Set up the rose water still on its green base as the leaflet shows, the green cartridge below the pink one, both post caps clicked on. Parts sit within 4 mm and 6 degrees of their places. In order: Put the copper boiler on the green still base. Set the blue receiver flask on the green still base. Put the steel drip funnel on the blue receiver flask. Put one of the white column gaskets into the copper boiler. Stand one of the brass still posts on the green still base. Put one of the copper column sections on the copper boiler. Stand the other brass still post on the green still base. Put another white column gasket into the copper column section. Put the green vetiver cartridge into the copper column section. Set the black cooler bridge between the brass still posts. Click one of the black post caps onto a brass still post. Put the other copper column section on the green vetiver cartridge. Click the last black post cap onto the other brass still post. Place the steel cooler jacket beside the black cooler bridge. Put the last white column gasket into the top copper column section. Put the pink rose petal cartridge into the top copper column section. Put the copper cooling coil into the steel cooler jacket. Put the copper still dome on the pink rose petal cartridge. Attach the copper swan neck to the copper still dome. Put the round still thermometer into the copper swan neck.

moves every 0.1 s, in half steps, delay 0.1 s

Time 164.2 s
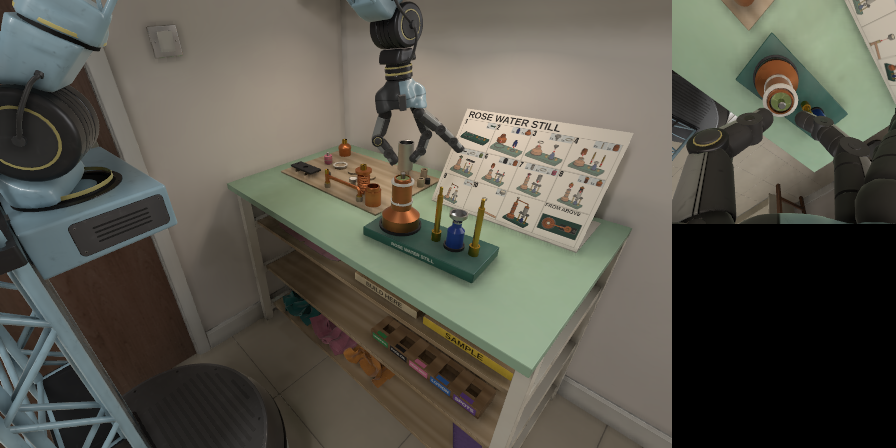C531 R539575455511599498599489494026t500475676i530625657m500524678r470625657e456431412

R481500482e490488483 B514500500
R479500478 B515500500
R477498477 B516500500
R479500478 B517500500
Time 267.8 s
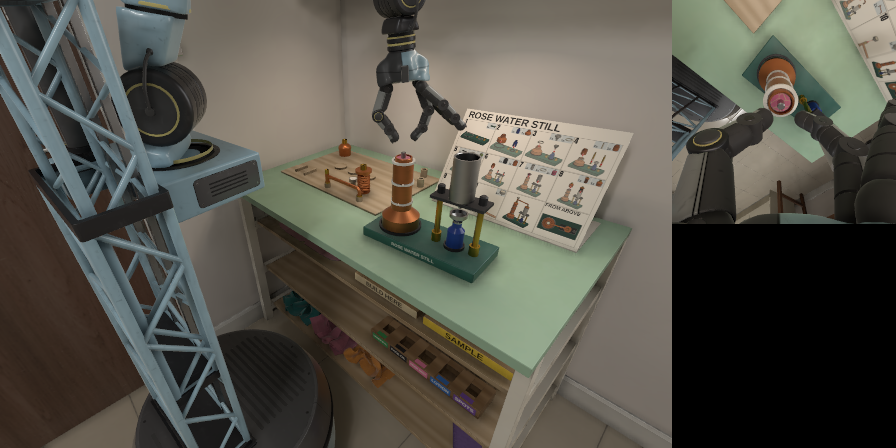C531 R540561456509600498599491494025t500475676i530619662m500523679r470623658e456411428

R497506510t500497500i500504496m500503500r500501499
R492516531502500501500t500493500m500506500
R485526556t500490500i500502498m500510500
R478536573500500503500t500489500i500504496m500511500
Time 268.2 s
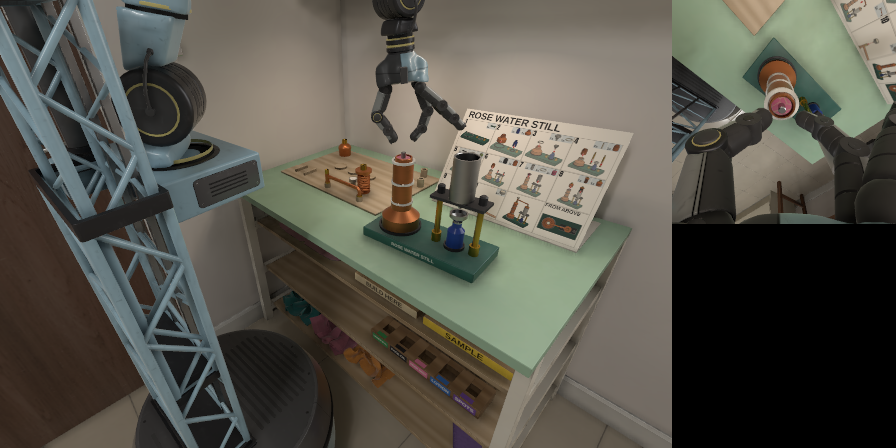C531 R539562458509600498599491494030t500472676i530622660m500526679r470624657e457412428

R474542585t500488500m500512500
R474546592500500503500t500488500m500512500
R471546595t500490500i500503497m500510500
R470546597502498504500t500493500
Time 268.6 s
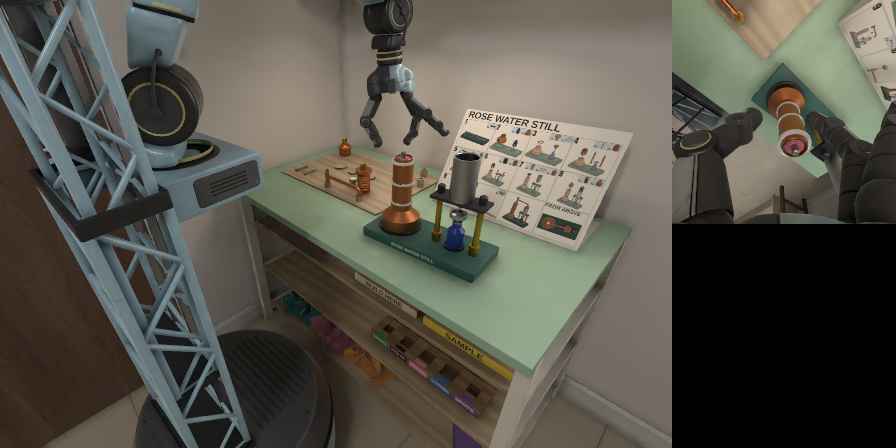C531 R534570475507600498600493494056t500460676i530622660m500539679r470624657e463415436

R470548597
R470548597503500502500
R470548597503500502500i500503497e535532557
R470546597502500504500e535534557
